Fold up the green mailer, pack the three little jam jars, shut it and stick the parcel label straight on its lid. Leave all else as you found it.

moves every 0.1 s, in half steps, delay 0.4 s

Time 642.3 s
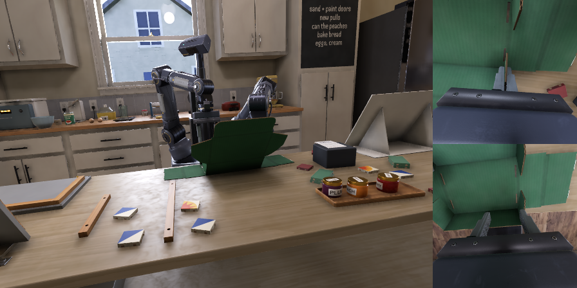C513 R490553498501600494402500479068e435477555 L541572475500600499598500522002e563500548

R504542482 L498502508468502492500
R508510464 L498502508471502493500
R510496456 L498504508471500493500
R509496461 L498504508468500492500
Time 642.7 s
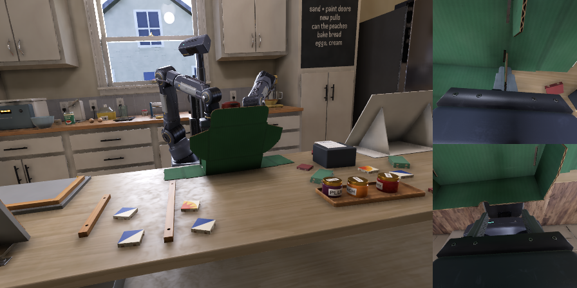C513 R494562514496598519402500479070e440478551 L540573477504598480598500522002e565492558

R503498480 L498504508468500492500
R500490496 L497502506474500494500
R499472503
R491450500497502499494 L499502503495500498500
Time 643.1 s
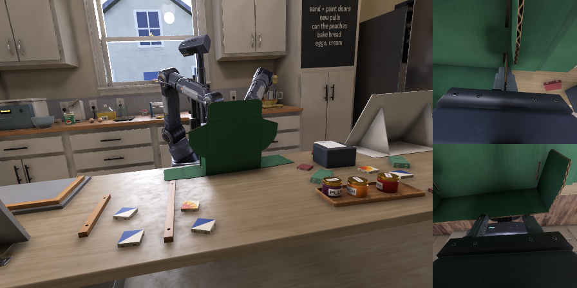C513 R495567508495598520402500479070e445481546 L540574478508591460598500521002e564487566

R472430490493502495500
R448434471487502489481 L502500499
R421462447481502485500
R405488431477504483468
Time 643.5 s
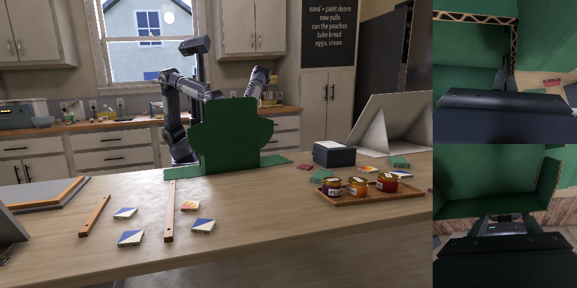C513 R495565506495598520402500479070e445482545 L540574479511584447598500521002e562484571

R398498426473504480500
R400498425473504480484
R403498426474504482500
R400496425474504482487
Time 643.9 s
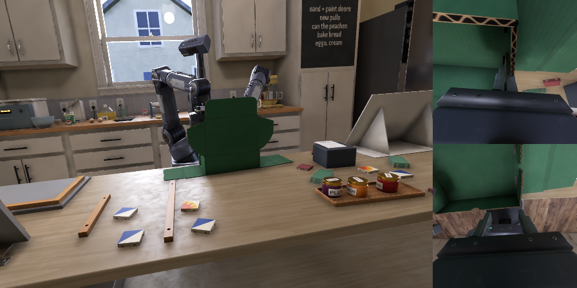C513 R483554498503599510402505480049e435478551 L540574479511584447598500521002e562484571

R401496426473504480500
R401496426473504480488
R401496426473504483500
R419496439476504486500
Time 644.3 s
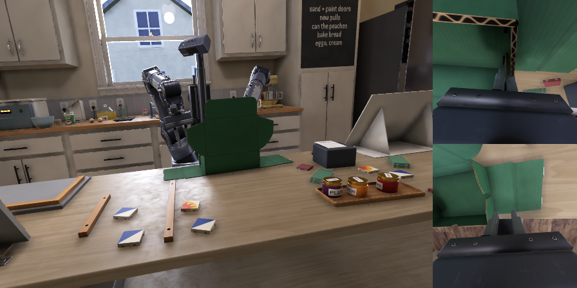C513 R463553482517598491403515481019e422478556 L540574479511584447598500521002e562484571

R458496468
hold
hold
hold
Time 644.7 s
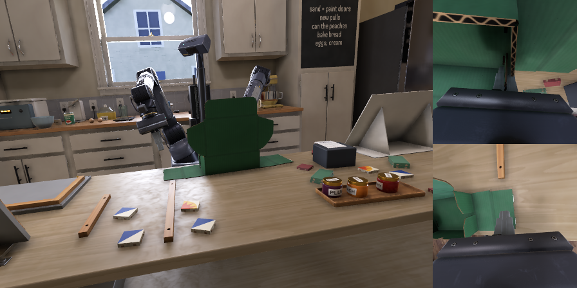C513 R444553469528593475405524480000e415479558 L540574479511584447598500521002e562484571

R499498503
R499502503 L502500499496500500500
R503526505 L504500500493500508500
R508554507 L506502499492500518500
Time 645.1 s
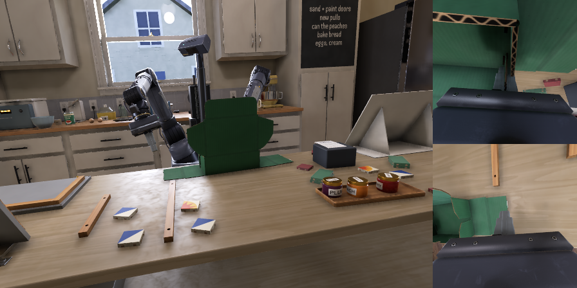C513 R439553465531590470405526480000e414479558 L540574479511584447598500521002e562484571

R511570508 L509502500491498525500
R510566506 L509502500489498526500
R506544503 L507500501488498527500
R504514503 L507500501489498526500
R515500506 L507500501492498518500
